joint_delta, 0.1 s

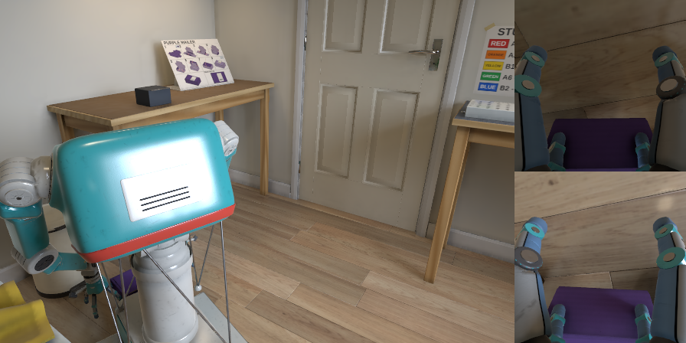R joints 58 27 -88 44 -103 30 73, 466 -226 114, 7 15 -99, -79 61 4, 126, tips 0 -73 123, 73 0 123, 0 72 124, -72 0 124. L joints 45 12 -57 45 -141 45 94, 423 118 109, 5 -15 -99, 62 78 -9, 126, tips 0 73 123, 73 0 123, 0 -72 124, -72 0 123. Torso joints 81. Base. Camera -845 284 1133, 74 -55 -38, -60 -80 0

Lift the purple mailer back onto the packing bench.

R500497501504502499497499t500500500i500500500m500509496r490500495 L500497500505500496501500t500500499i499500500m500492496r488500494 B501501489
